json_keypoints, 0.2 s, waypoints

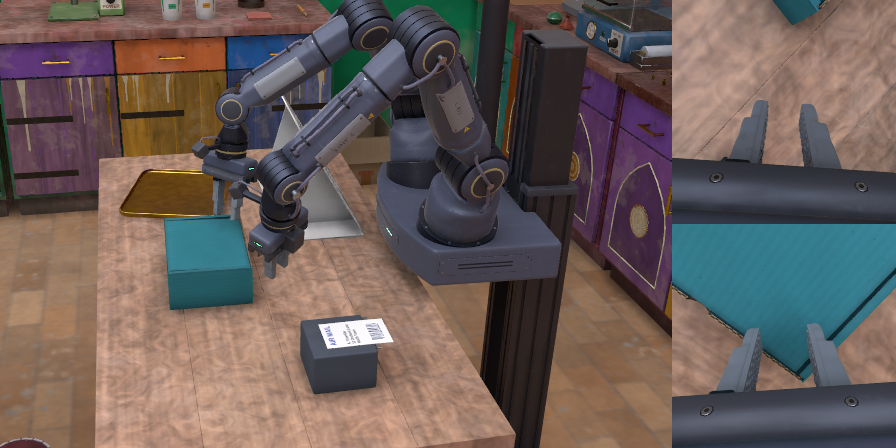R 511 -14 112, 10 10 -99, 71 -70 0, 36. L 440 279 135, 1 -37 -93, -70 -67 26, 25. Base. Camera 596 1724 923, -16 -89 -44, -99 17 2
{"right": {"points": [499.0, -26.5, 230.9, 491.0, 5.6, 112.2, 531.0, -34.0, 112.1]}, "left": {"points": [438.9, 323.3, 247.1, 423.9, 264.2, 141.3, 455.6, 294.3, 129.7]}, "base": [0.0, 0.0, 0.000]}

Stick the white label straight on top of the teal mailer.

{"right": {"points": [506.4, -23.2, 243.2, 499.1, 8.2, 124.3, 535.4, -34.7, 124.0]}, "left": {"points": [409.8, 376.8, 237.5, 402.5, 297.7, 144.8, 428.0, 330.1, 126.2]}, "base": [0.0, 0.1, 0.000]}
